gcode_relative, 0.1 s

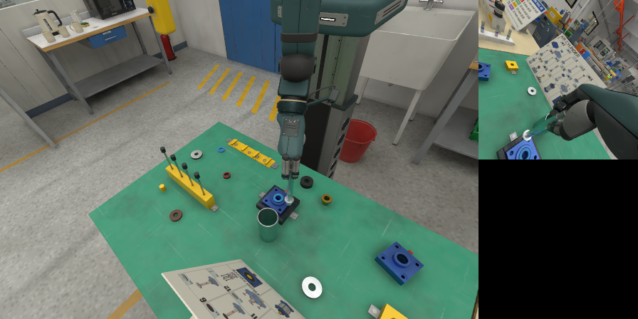R 439 219 217, 0 1 -100, 89 46 0, 7, tips 15 36 124, 24 59 125, 6 57 125. Base. Camera 751 415 645, -43 -54 -72, -70 70 -11

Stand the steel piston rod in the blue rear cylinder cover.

G91 G1 X-2.4 Y-12.1 Z0.0 A-0.1 B0.0 C-1.7 S0.0
